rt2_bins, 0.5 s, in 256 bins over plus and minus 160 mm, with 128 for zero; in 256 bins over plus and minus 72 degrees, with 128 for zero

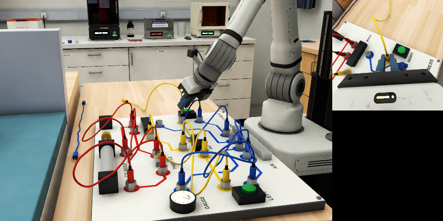R 454 78 87, 32 -56 -77, -87 -49 0, 12. Base. Camera 701 1074 402, -18 -93 -31, -98 19 0

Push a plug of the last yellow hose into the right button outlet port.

0 128 128 116 128 128 128 255 128 128 128
